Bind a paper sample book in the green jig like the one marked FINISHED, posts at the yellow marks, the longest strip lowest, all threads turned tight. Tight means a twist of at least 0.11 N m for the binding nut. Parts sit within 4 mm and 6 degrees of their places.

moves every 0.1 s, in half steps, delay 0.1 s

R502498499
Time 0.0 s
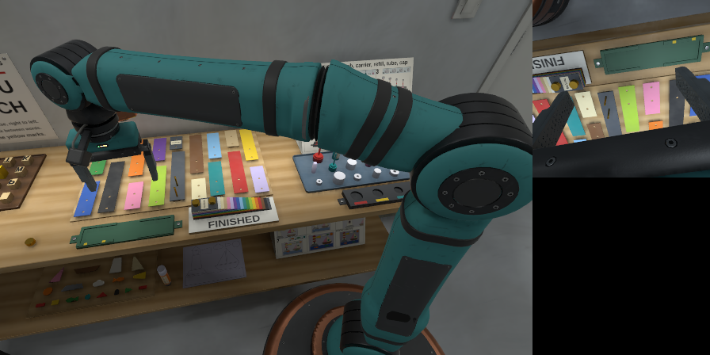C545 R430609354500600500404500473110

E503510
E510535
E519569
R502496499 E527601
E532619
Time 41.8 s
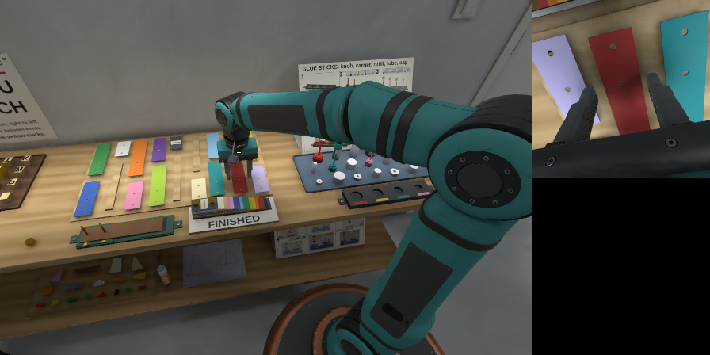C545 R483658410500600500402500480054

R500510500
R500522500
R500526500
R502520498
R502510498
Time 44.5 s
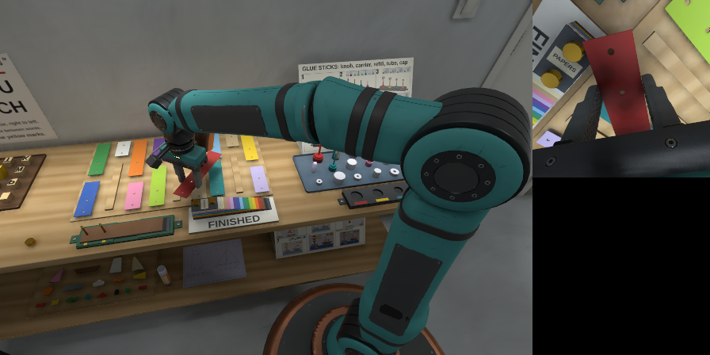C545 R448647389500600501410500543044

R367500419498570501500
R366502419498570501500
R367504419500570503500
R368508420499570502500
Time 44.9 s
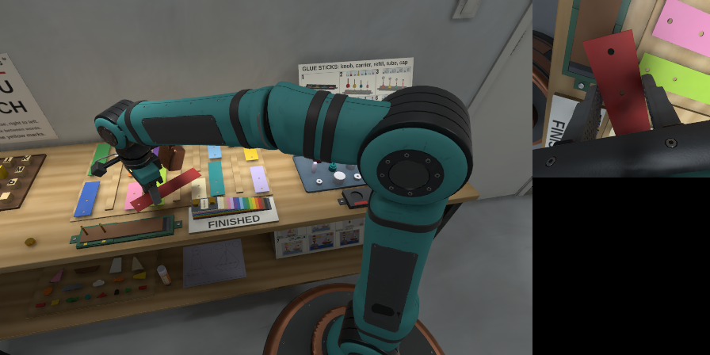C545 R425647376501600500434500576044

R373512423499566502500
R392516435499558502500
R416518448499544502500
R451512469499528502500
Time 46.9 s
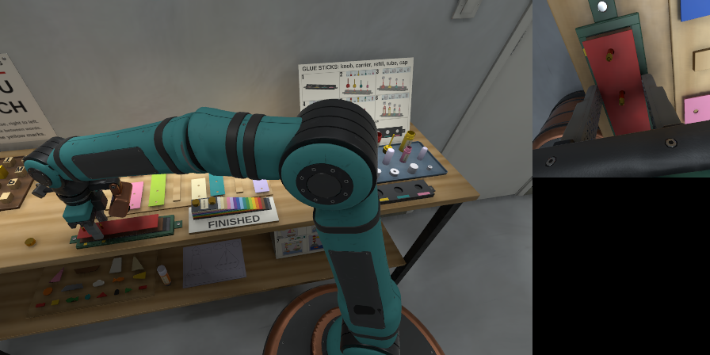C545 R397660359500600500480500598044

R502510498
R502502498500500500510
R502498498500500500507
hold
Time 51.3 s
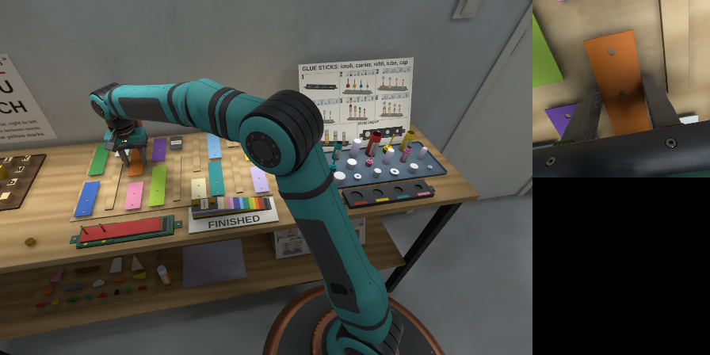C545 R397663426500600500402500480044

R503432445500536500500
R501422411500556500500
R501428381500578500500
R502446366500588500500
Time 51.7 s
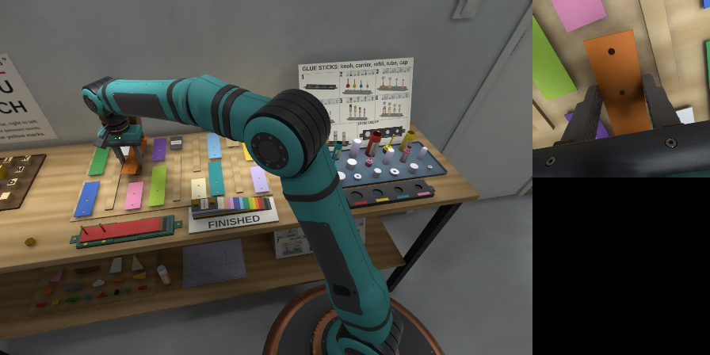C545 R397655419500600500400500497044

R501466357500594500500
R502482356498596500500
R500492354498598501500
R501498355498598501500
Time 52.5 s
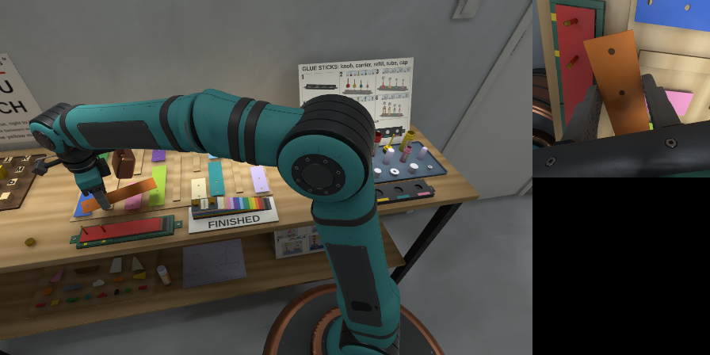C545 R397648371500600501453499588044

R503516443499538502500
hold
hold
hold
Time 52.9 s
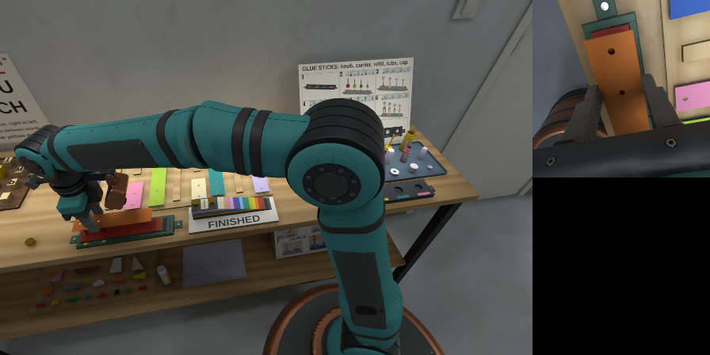C545 R397651359500600501480499598044

hold
R502500498500498500500
R503504496
R503510496
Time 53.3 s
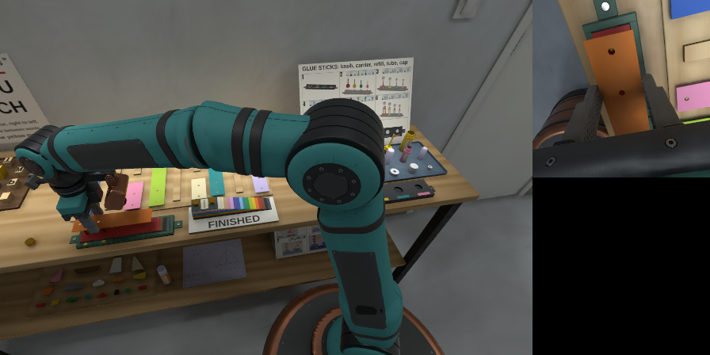C545 R397652359500600500480500598044

R502512498
R502518498
R502526500
R502532498
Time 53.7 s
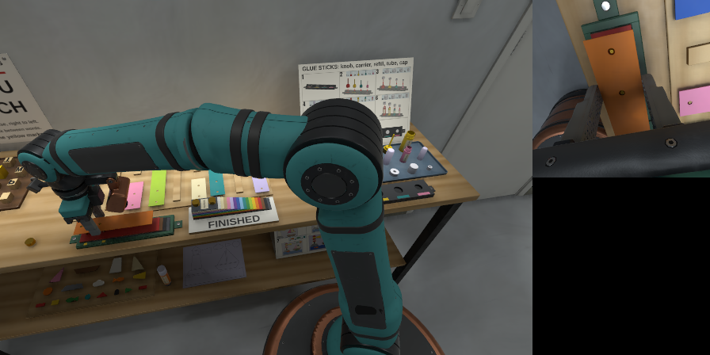C545 R397655359500600500479500598044

R502534498
R502526498
R502520498
hold
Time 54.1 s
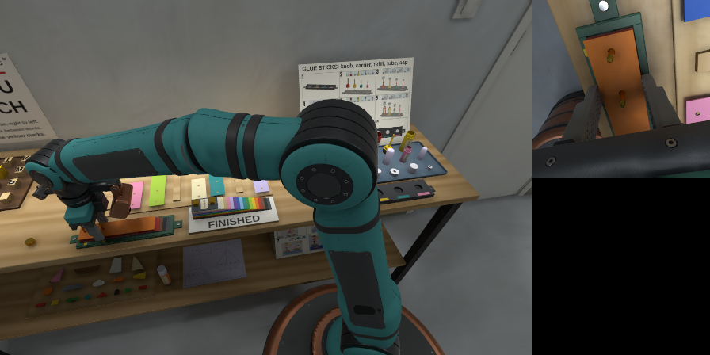C545 R397660359500600500479500598044

R502502498500500500510
R502498500500500500507
hold
hold
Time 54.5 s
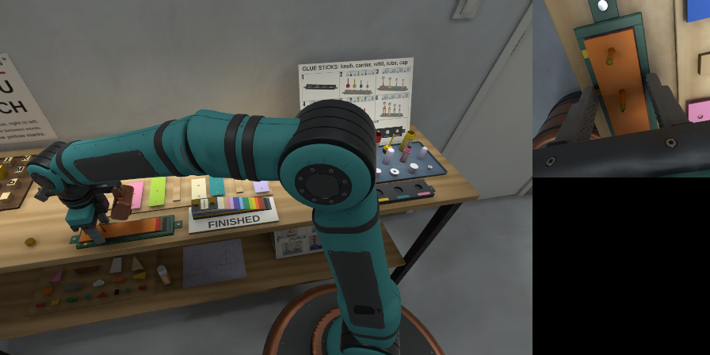C545 R397661359500600500479500598051

R502496498
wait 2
R502476498
R504454501500498500500
R519434516500490500500
R542432535500480500503
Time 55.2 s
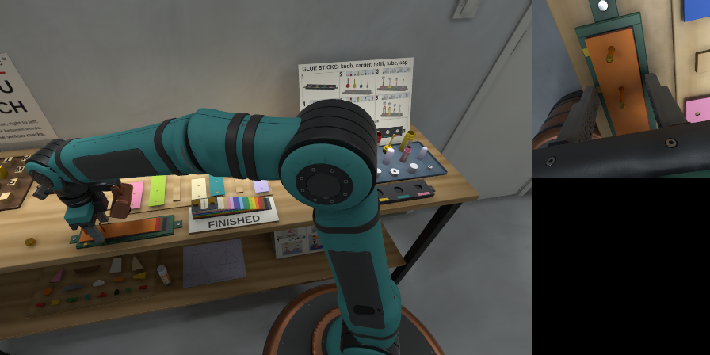C545 R397659359500600500479500598051

R570444563500468500500
R592458584500458500500
R607474599500450500500
R612484604502448501500
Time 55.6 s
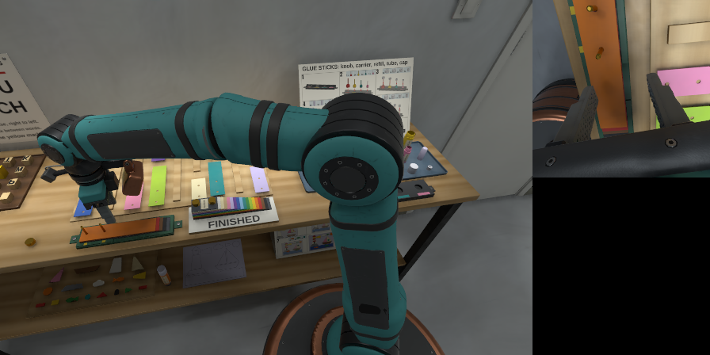C545 R406649368500600500464500593054

R615488604502446501500
R615492604502446501500
R615492604501446498500
R614494607501446498500
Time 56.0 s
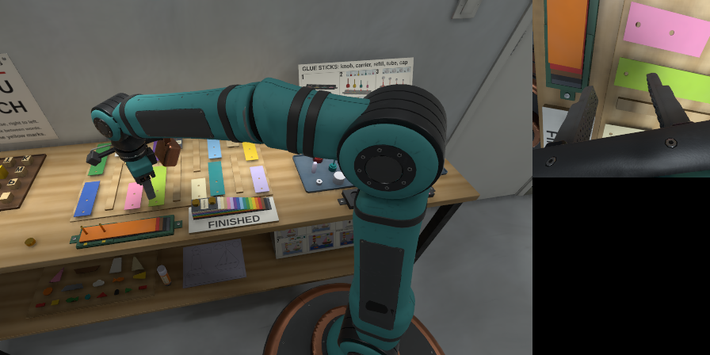C545 R425647385499600500437500577054

R615496605501446499500
R614498605501446499500
R615500604502448499500
R614500606502448499500
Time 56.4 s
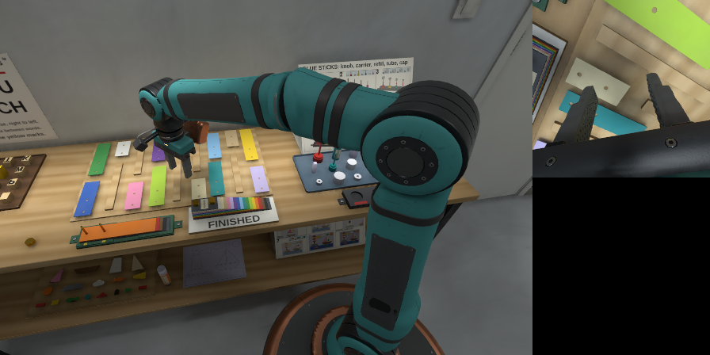C545 R444647404499600499415500553054

R615502607502446499500
R614506607502446499500
R614512605502446499500
R613520604502448500500
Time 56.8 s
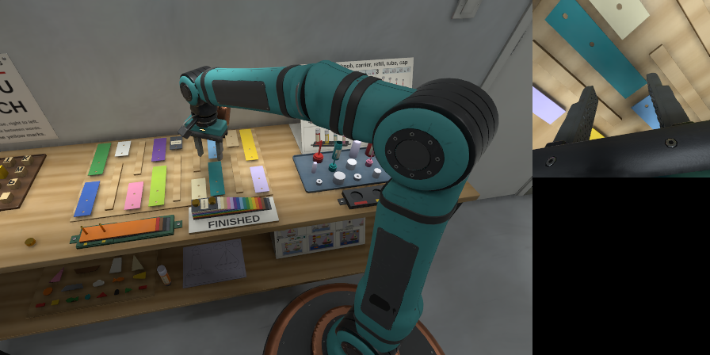C545 R463647422499600499403500524054

R610534601502448500500
R603546595502452500500
R587550579502460498500
R567544560502470498500
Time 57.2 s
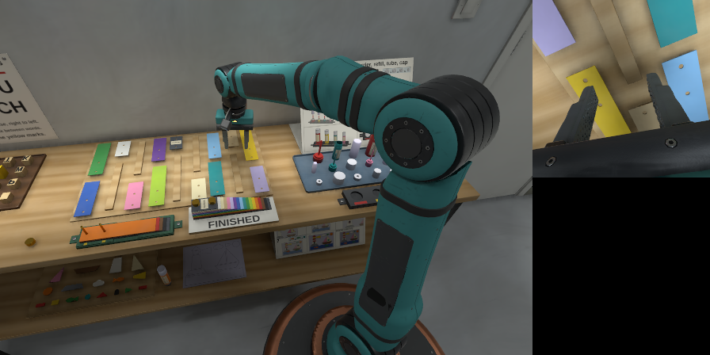C545 R482652439499600499400499494054

R540528535502482498500
hold
hold
hold
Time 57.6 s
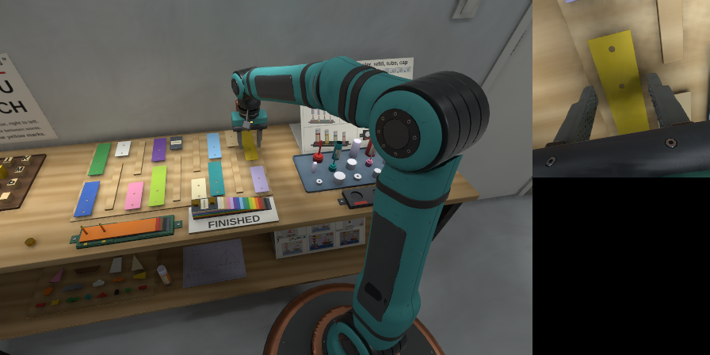C545 R490658447500600500402500480054

R502510498
R502522500
R502528500
R502522500
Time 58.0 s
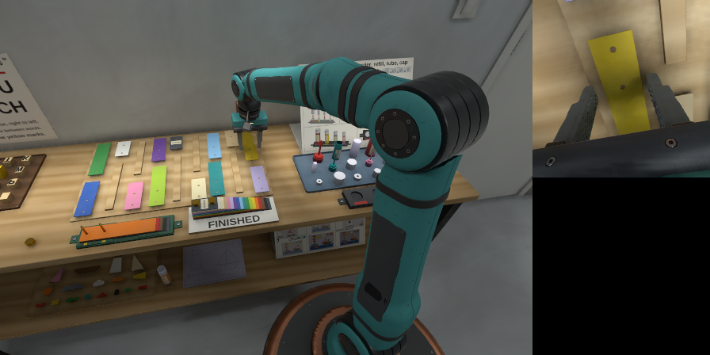C545 R490660447500600500402500480054

hold
R502502498500498500486
hold
R500498498
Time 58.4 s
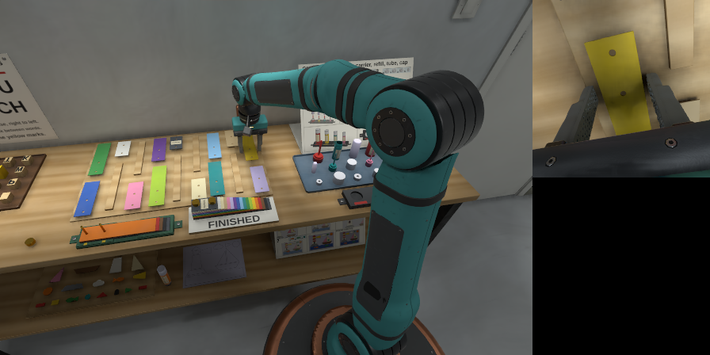C545 R490663447500600500402500480054

hold
hold
hold
hold
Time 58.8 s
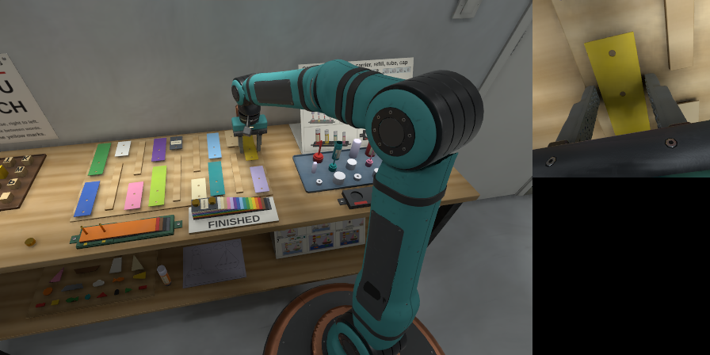C545 R490663447500600500402500480043

hold
R502498498500500500495
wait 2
R494480491500504500500
R482462480500510500500
R454444454500524500500
R428440429500536500500
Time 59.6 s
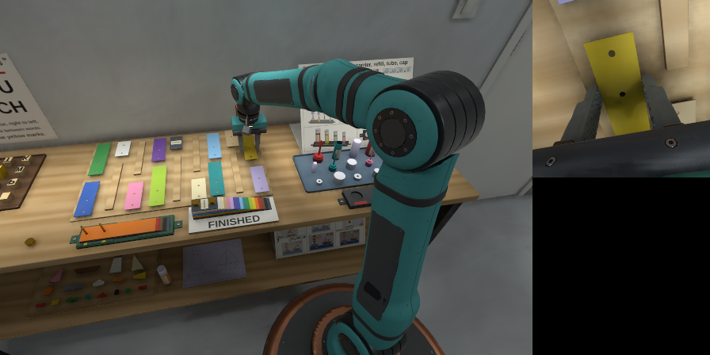C545 R489661446500600500402500482044

R405444409500546500500
R393452400500550502500
R388462394500552502500
R388470392500554502500
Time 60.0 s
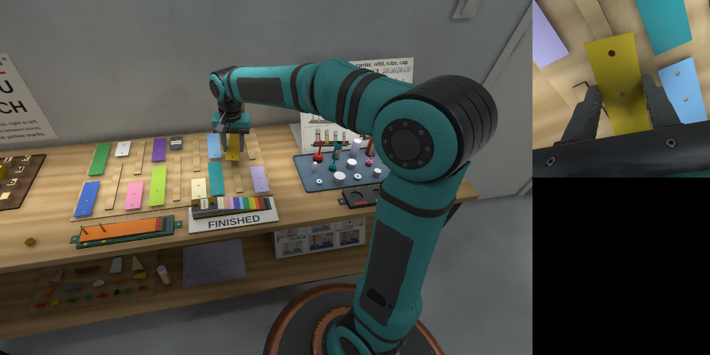C545 R475652433501600500400501506044

R387480390498556502500
R386486389498556502500
R385492389498556501500
R384494389498556501500
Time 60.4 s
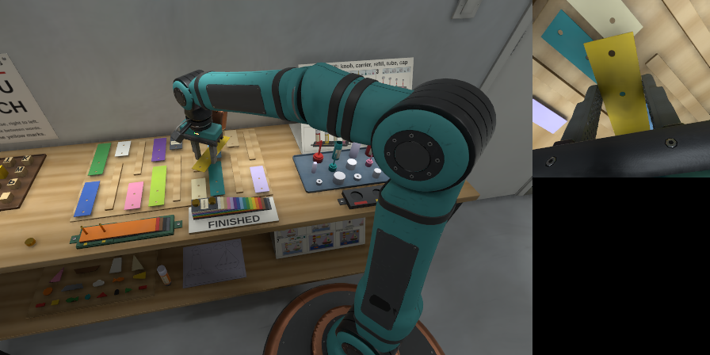C545 R456648414500600501407500537044

R385496390498556501500
R384496390499556503500
R384500389498556501500
R385502388498556501500
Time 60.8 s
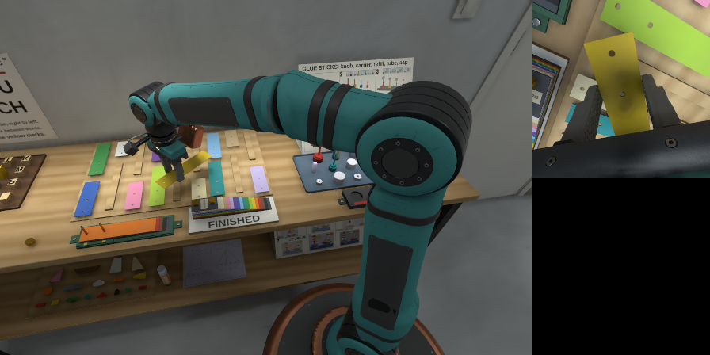C545 R436647396500600501424500565044

R384502390499556501500
R384504389499554502500
R386508391499554502500
R390514395499552502500
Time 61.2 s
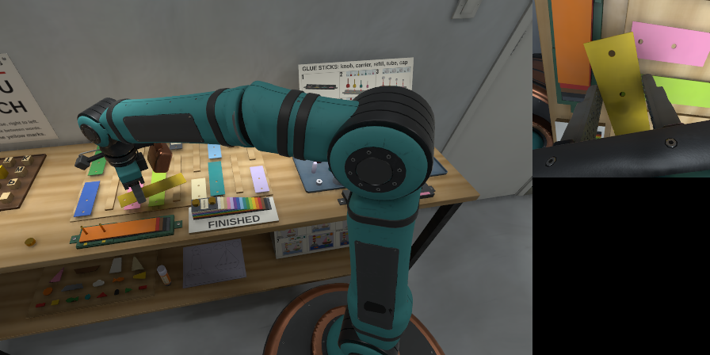C545 R416648377500600501450500587044

R406516410499546502500
R427516429499536502500
R457510457499522502500
R481504479
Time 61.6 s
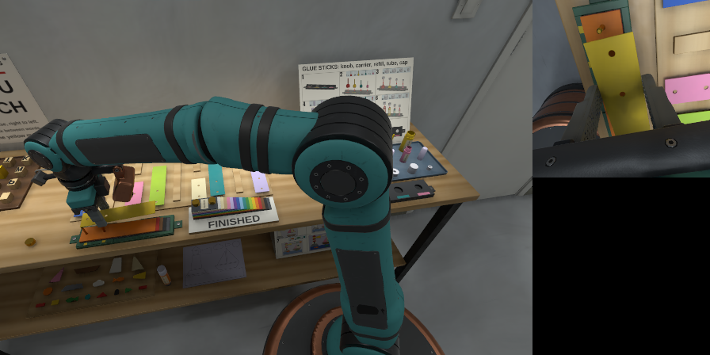C545 R399650361500600501476499597044

hold
hold
hold
R502502498
R502506498
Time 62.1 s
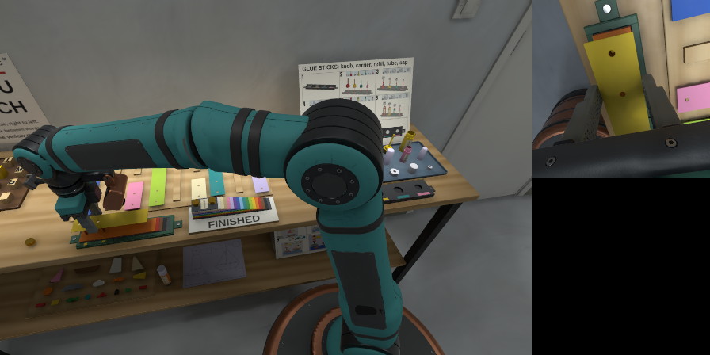C545 R396651358500600500480500598044

R502510498
R502512500
R502518500
R502526500
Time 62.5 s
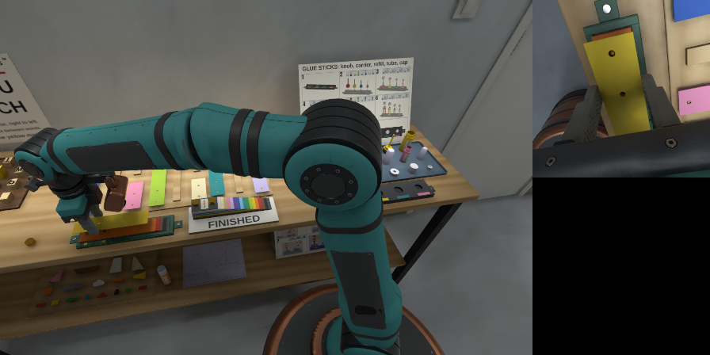C545 R396653358500600500480500598044

R502530498
R502532498
R502524498
R502518498
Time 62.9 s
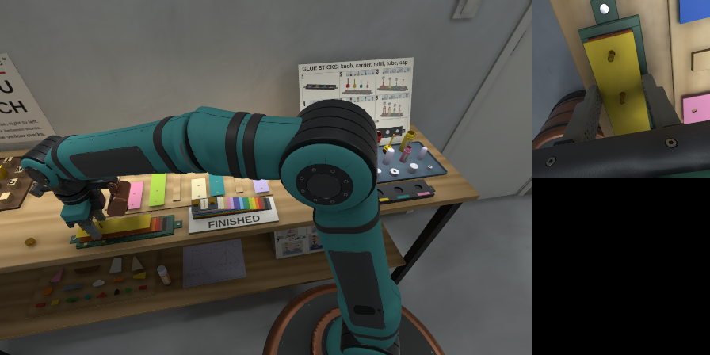C545 R396658359500600500480500598044

hold
R502502498500500500510
R502498498500500500507
hold
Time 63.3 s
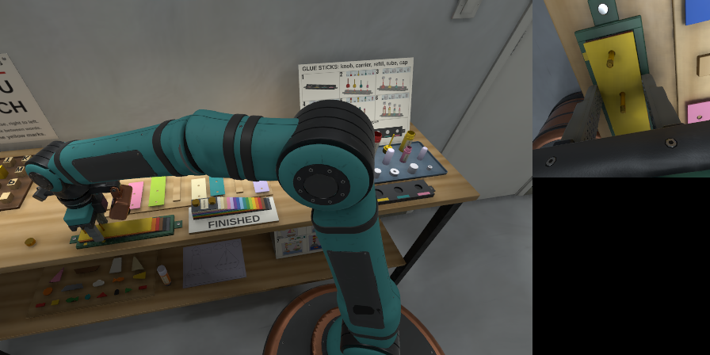C545 R396661359500600500480500598049

hold
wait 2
R502478498
R502458500500498500500
R510434510500484500500
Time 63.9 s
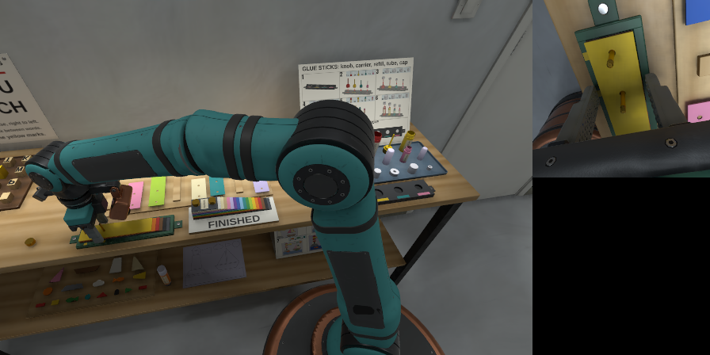C545 R396661359500600500480500598051

R519428524500468500503
R535438545500444500500
R545456559500426500500
R553474569500414500500
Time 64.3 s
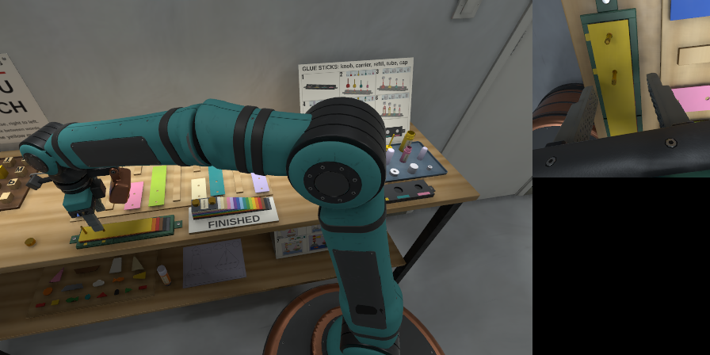C545 R399650362500600500465500594054

R555484572500412500500
R555492571500410500500
R557496571501410501500
R555500572501410502500
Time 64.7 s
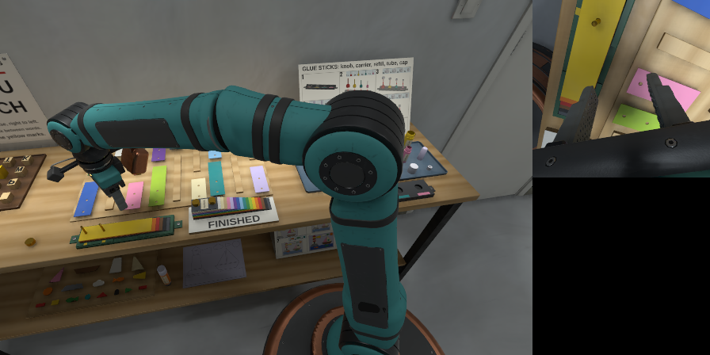C545 R407647374500600500423500564054

R554508572503410501500
R554526570502412499500
R551542564502416499500
R543554552500432500500
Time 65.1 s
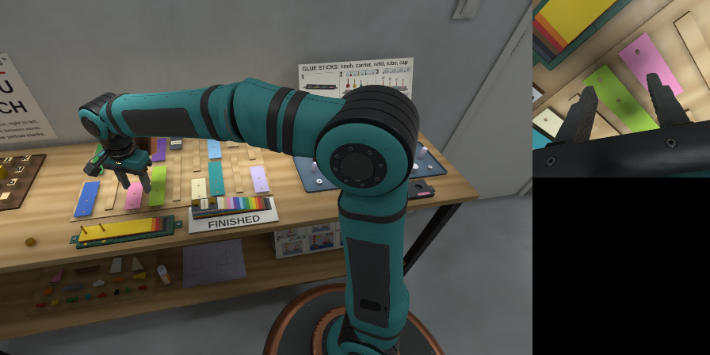C545 R416649387500600500401500516054

R531554539500450500500
R519538521500472500500
hold
R504502501502496500500
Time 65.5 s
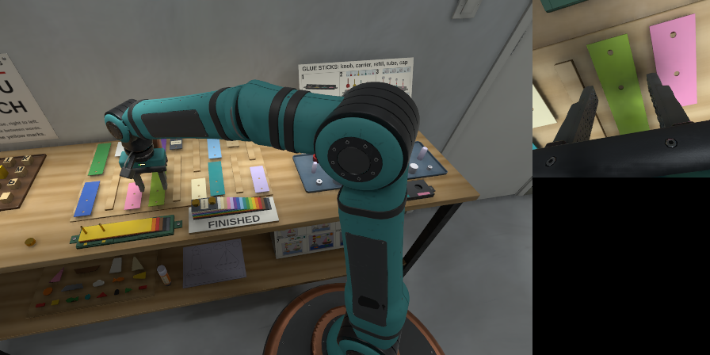C545 R422658394500600499402500482054

hold
hold
R502510500
R502522500
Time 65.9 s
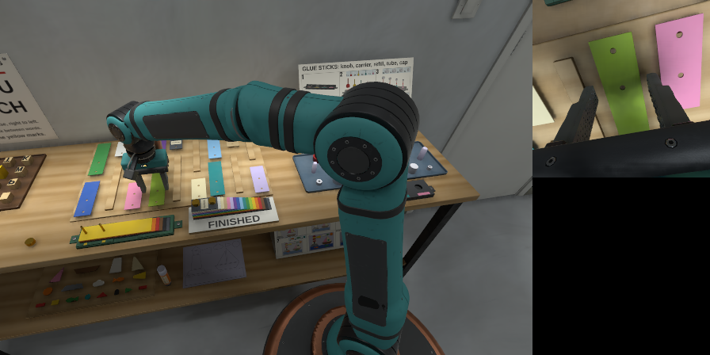C545 R422658395500600500402500480054

R502526500
R502520498
R502510498
R502502498500500500486
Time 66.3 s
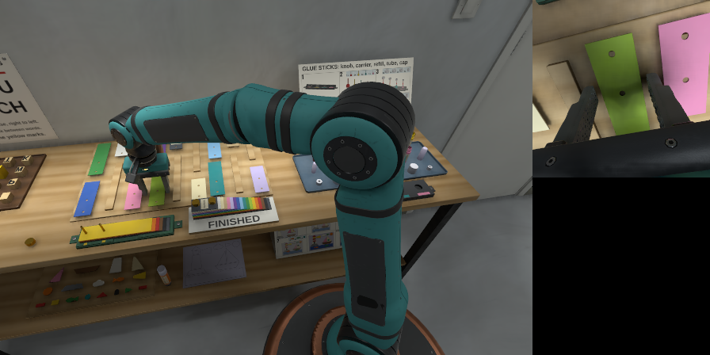C545 R422663395500600500402500480054

R502498498
hold
hold
hold
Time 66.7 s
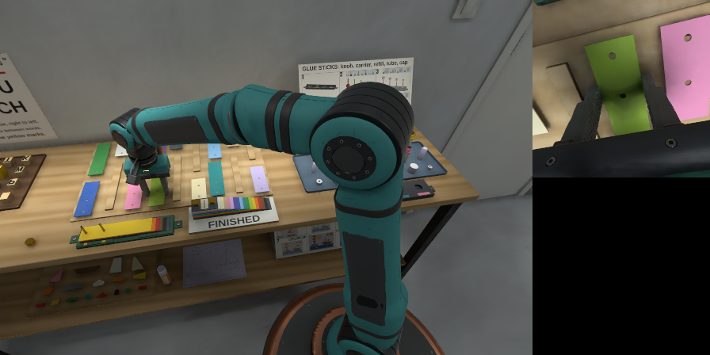C545 R423663395500600500402500480043

R502496498500500500495
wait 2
R499478496500506500500
R492456488500514500500
R478430467500538500500
R464420447500564500500
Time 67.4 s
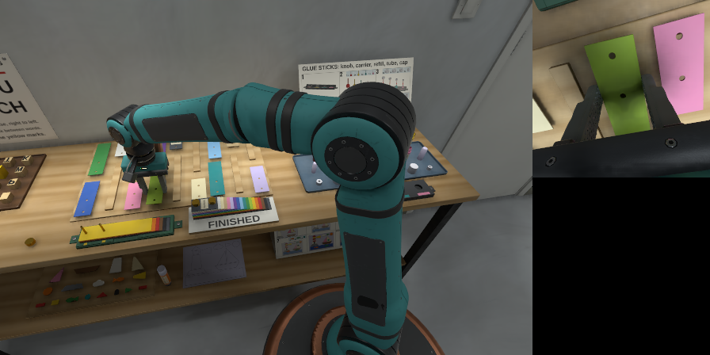C545 R422659394500600500401500485043

R452430432500584500500
R447450425500592500500
R444472422500594500500
R446484421500594500500
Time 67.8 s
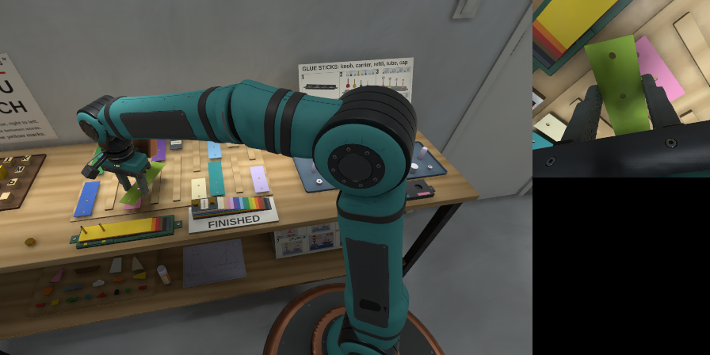C545 R414649383500600500405500532043

R446494423501594502500
R448498424499594503500
R447502425498592501500
R448508427499588501500
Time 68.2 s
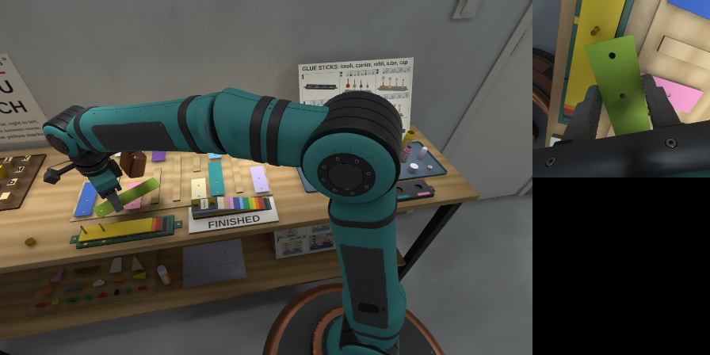C545 R404648370500600501437499578043

R456516437500576500500
R467520451500560500500
R482514469499538502500
hold
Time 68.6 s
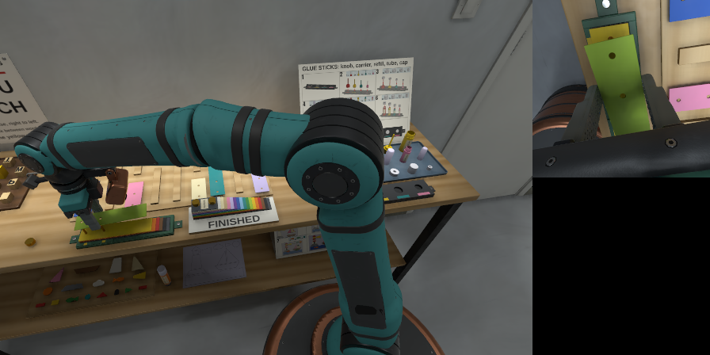C545 R396651359500600501476499597043

hold
hold
hold
R500500498
R500506498
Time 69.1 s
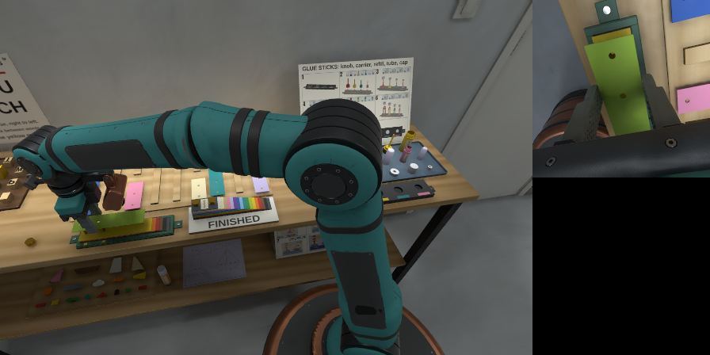C545 R396652359500600500480500598043

R502510498
R502514498
R502522498
R502532498
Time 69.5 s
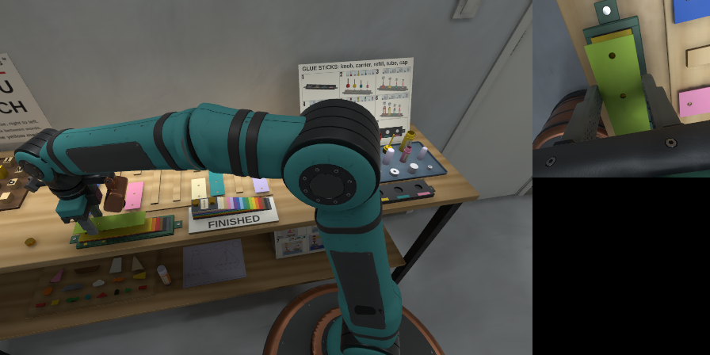C545 R396654358500600500480500598043

R502536498
R502530498
R502518498
R502506498500500500510
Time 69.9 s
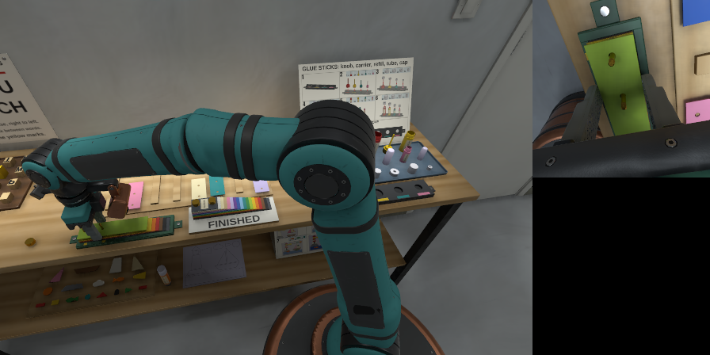C545 R396660358500600500480500598043

R502500498500500500507
hold
hold
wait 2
R502476500
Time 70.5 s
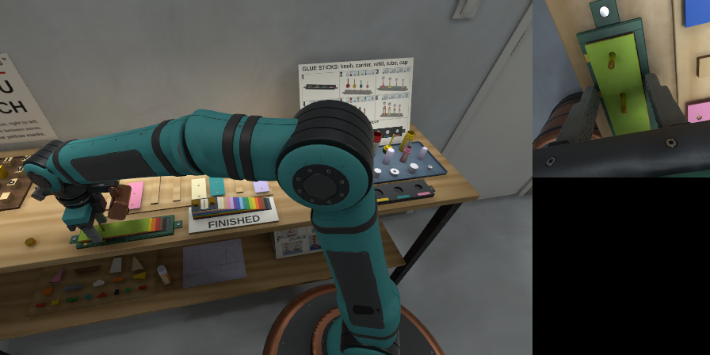C545 R396661358500600500480500598050

R501456504500498500500
R491434523500484500500
R480430549500466500503
R462444586500442500500
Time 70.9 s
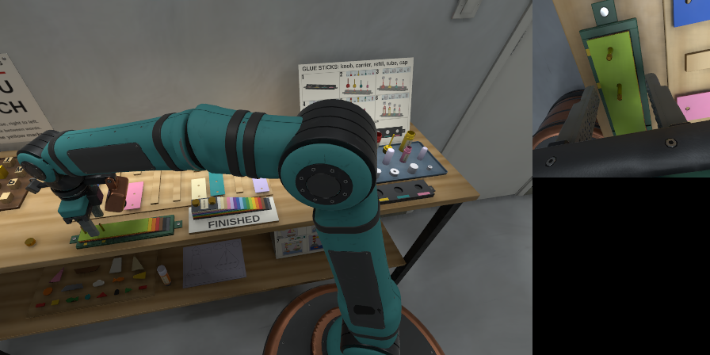C545 R395653360500600500476500597052

R451460613500424500500
R443478630500412500500
R441488636502408501500
R441494637502408501500
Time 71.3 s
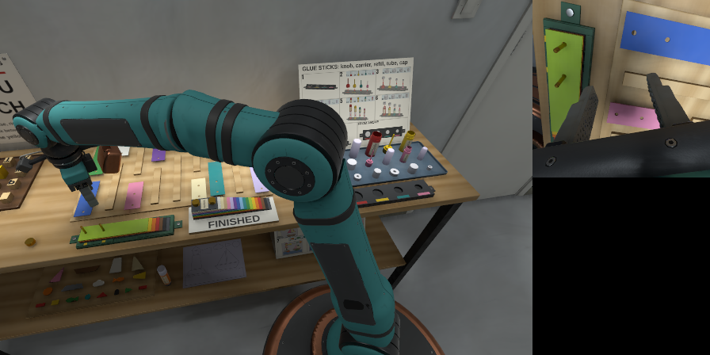C545 R386647379500600500436501577053

R440496636501408501500
R439502636500408500500
R441512635500408500500
R444530628501412502500
